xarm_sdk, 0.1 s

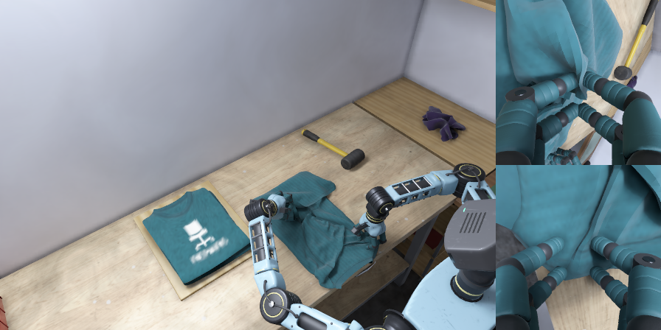R 391 -122 899, 0 0 -100, 100 -7 0, 25, tips 19 -21 131, 19 20 131, -19 21 132, -19 -21 131. L 650 41 962, 25 -74 -62, 40 -50 76, 0, tips 19 9 129, 19 -6 128, -19 -5 127, -19 5 127. Base. Camera -28 610 2049, 61 -37 -71, -56 -83 -5
right.set_servo_cartesian([391.1, -121.9, 898.7, 180.0, 0.3, 85.8])
right.set_gripper_position(191)
right.move_thumb(18.6, -21.2, 131.1)
right.move_index(18.6, 20.1, 131.1)
right.move_middle(-18.6, 20.7, 131.7)
right.move_ring(-18.6, -20.7, 131.2)
left.set_servo_cartesian([649.6, 40.7, 962.3, 129.2, 10.1, 26.6])
left.set_gripper_position(0)
left.move_thumb(19.1, 9.3, 129.0)
left.move_index(18.6, -5.6, 127.9)
left.move_middle(-18.6, -4.7, 127.5)
left.move_ring(-18.6, 5.2, 127.3)
base.move(0.0, 0.0, 0.0)

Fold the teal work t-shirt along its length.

right.set_servo_cartesian([391.3, -122.4, 904.2, 180.4, 0.6, 85.7])
right.set_gripper_position(236)
right.move_thumb(18.6, -22.2, 131.1)
right.move_index(18.6, 26.1, 132.1)
right.move_middle(-18.6, 22.7, 131.7)
right.move_ring(-18.6, -22.7, 131.2)
left.set_servo_cartesian([649.9, 40.3, 962.2, 129.3, 10.1, 26.6])
left.move_thumb(18.7, -9.1, 118.7)
left.move_index(18.6, 20.2, 111.3)
left.move_middle(-18.6, 19.0, 112.1)
left.move_ring(-18.6, -18.6, 112.0)
